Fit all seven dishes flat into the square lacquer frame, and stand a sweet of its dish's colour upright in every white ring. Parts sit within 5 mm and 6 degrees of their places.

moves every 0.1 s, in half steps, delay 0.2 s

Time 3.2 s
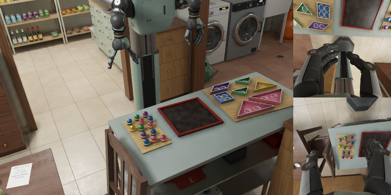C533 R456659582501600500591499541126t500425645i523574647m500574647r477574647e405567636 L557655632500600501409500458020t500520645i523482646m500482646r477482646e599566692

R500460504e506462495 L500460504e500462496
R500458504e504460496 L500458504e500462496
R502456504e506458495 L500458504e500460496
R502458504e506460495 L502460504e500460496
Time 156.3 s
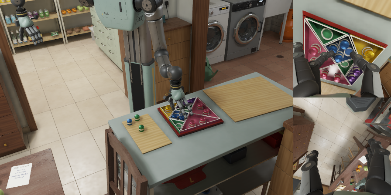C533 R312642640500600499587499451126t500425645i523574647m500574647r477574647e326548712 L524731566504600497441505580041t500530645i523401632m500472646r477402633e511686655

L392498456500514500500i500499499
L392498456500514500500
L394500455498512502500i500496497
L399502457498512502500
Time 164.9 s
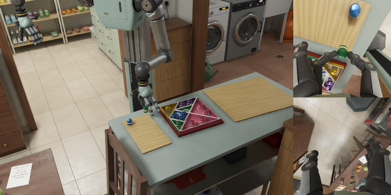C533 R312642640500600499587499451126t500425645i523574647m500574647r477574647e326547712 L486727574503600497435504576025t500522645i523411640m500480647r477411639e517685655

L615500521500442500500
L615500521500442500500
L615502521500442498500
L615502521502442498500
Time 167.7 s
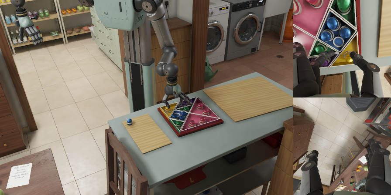C533 R312642640500600499587499451126t500425645i523574647m500574647r477574647e326548711 L520731578506600501401506491040t500530645i523401632m500472647r477400631e524683661

L377498465500510502500
L378498467500510502500r500497497
L378498467498512502500i500497498r500496496
L380500467498512502500r500496496
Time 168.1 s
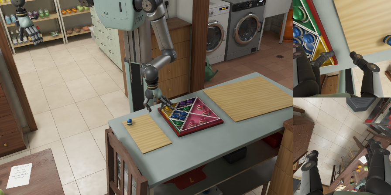C533 R312642640500600499587499451126t500425645i523574647m500574647r477574647e326548712 L493731571505600501400505499040t500530645i523400632m500472646r477400632e521684649

L384502469500510500500i500497497
L413510477500508500500i500499499
L444516486498506502500
L475512497
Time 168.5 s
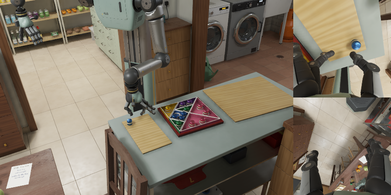C533 R312642640500600499587499451126t500425645i523574647m500574647r477574647e326548712 L466731563506600500400506507040t500530645i523398630m500472646r477400632e509684635

hold
hold
hold
L504516502t500497500m500501500r500497497
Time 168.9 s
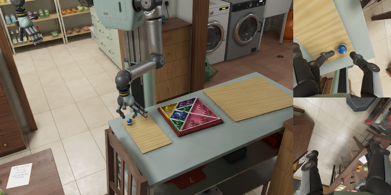C533 R312642640500600499587499451126t500425645i523574647m500574647r477574647e326548712 L458734562505600500401506510040t500530645i523398629m500472646r477401632e502684633

L506530501502500502500t500494500m500505500
L504530502
L502522502t500494500m500505500
L502512504t500494500m500505500
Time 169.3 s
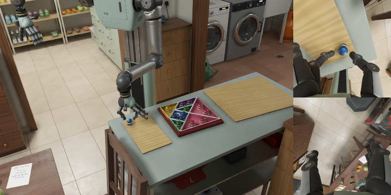C533 R312642640500600499587499451126t500425645i523574647m500574647r477574647e326548712 L459737562505600500401505510037t500528645i523398629m500473646r477401632e500684635

Lt500494500m500504500
Lt500499499m500501500
Lt500497499i500501501m500505499r500497497
Lt500496498i500506505m500507498r500500499
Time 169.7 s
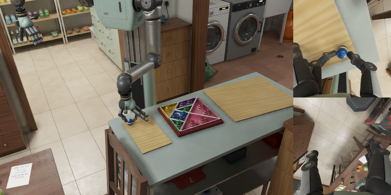C533 R312642640500600499587499451126t500425645i523574647m500574647r477574647e326548712 L459740562504600500401504510027t500522646i523398629m500478647r477401633e499685636

Lt500495499m500508498r500502501
L502496500i500506505m500507498r500502502
L502480500i500506505
L506460501500498500500i500506505r500499499
L533442506500492500500i500504503
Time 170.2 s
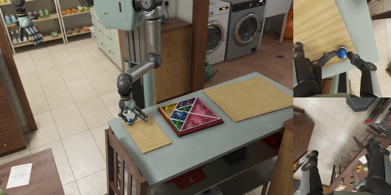C533 R312642640500600499587499451126t500425645i523574647m500574647r477574647e326548712 L459740562505600501401504510025t500522645i523403634m500479646r477406637e499685636

L564438513500486500500i500500499
L597458521500480500500
L617482525500476500500i500497498r500498498
L626496526500474500500e563494541
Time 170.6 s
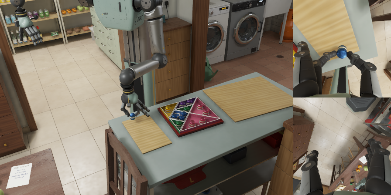C533 R312642640500600499587499451126t500425645i523574647m500574647r477574647e326548712 L466729563505600500400505504025t500521645i523409639m500479646r477409638e509683634

L626498526502472500500
L626500526502472500500
L626502526500474498500
L624502529500474498500
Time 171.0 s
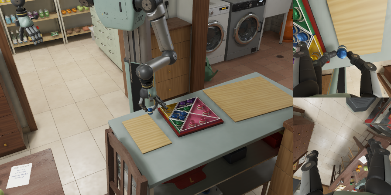C533 R312642640500600499587499451126t500425645i523574647m500574647r477574647e326548712 L492727569504600501401504485025t500521645i523407637m500479646r477411640e523682644

L622506527500474498500
L595520522500478498500
L566536515500484498500
L531540509
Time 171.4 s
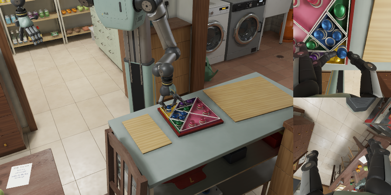C533 R312642640500600499587499451126t500425645i523574647m500574647r477574647e326548712 L519727574504600502406504465025t500521645i523406637m500479646r477411640e528682654

L508534503502498498500
L500520502
hold
hold
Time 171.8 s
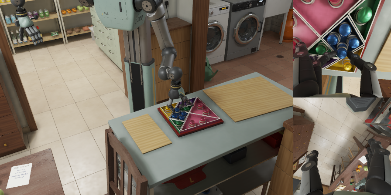C533 R312642640500600499587499451126t500425645i523574647m500574647r477574647e326548711 L528735576504600503409505458025t500521645i523406637m500479646r477411640e522683657

hold
L500504502t500497499m500505499r500496497
L500510502t500499500m500502500r500499499
L500510502t500501500m500499500r500499500
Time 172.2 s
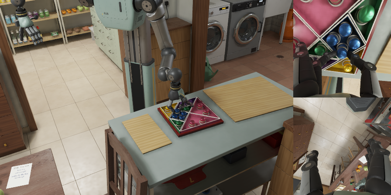C533 R312642640500600499587499451126t500425645i523574647m500574647r477574647e326547712 L528736576505600503409505458025t500521645i523406637m500479646r477411640e522684657

L500506502
Lt500501500m500499500
L502498502t500502500
L502482502t500505500m500498499
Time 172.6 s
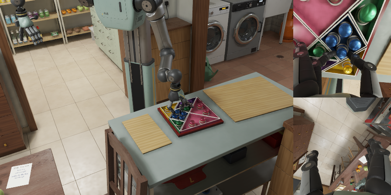C533 R312642640500600499587499451126t500425645i523574647m500574647r477574647e326547712 L528738576505600503409505458027t500522645i523406637m500477647r477412641e520684657

L500462498t500510500i500497498m500493499r500496497
L491442477t500511500i500494495m500491500r500491494
L483432452t500511499i500495496m500489500r500490492
L471444423t500511499m500489500r500491493
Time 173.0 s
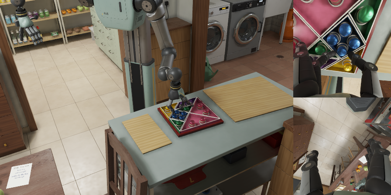C533 R312642640500600499587499451126t500425645i523574647m500574647r477574647e326547712 L528734576505600503409506458034t500526645i523406637m500475646r477410639e524683657

L463466401498500502500t500512500i500496497m500488500r500494495
L458476390t500512500i500496496m500488500r500496497
L456482392t500513500i500496496m500488500
L456482390t500513500m500488500
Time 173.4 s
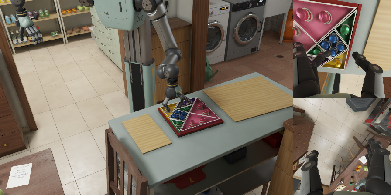C533 R312642640500600499587500451126t500425645i523574647m500574647r477574647e326548712 L521723560505600502409505458059t500538645i523402633m500462646r477399631e527680640

L458484392t500513500m500488500r500499499
L458484392t500513500m500488500
L459484400t500513500m500488500
L465486419t500512500m500489500
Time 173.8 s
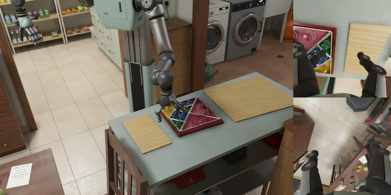C533 R312642640500600499587500451126t500425645i523574647m500574647r477574647e326547712 L512720535504600503409505458088t500553645i523402633m500447647r477398630e516676617

L476490446t500510500m500489500
L487496477t500510501m500490500
L498498496t500509500
hold
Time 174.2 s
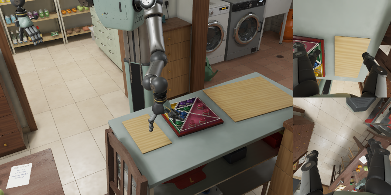C533 R312642640500600499587499451126t500425645i523574647m500574647r477574647e326547712 L505717517504600503409505458116t500566645i523402633m500432647r477398629e504667601

hold
hold
hold
hold
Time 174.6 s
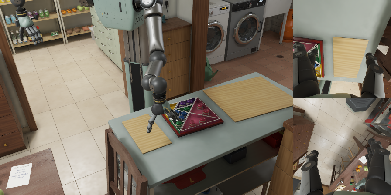C533 R312642640500600499587499451126t500425645i523574647m500574647r477574647e326547712 L504717516504600502409505458126t500575645i523402633m500426647r477397629e503666601

hold
hold
hold
hold
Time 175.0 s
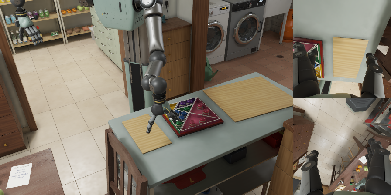C533 R312642640500600499587499451126t500425645i523574647m500574647r477574647e326547712 L504717516504600502409505458126t500575645i523402633m500426647r477397629e503667601

hold
hold
hold
hold
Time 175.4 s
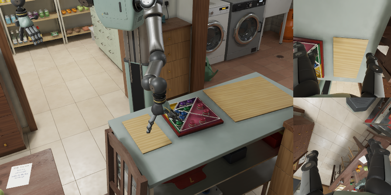C533 R312642640500600499587499451126t500425645i523574647m500574647r477574647e326547712 L504717516504600502409505458126t500575645i523402633m500426647r477397629e503667601

hold
hold
hold
hold
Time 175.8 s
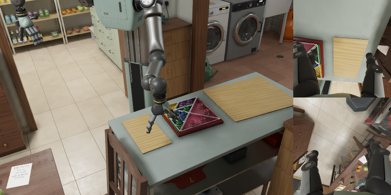C533 R312642640500600499587499451126t500425645i523574647m500574647r477574647e326547712 L504717516504600502409505458126t500575645i523402633m500426647r477397629e503667601

done
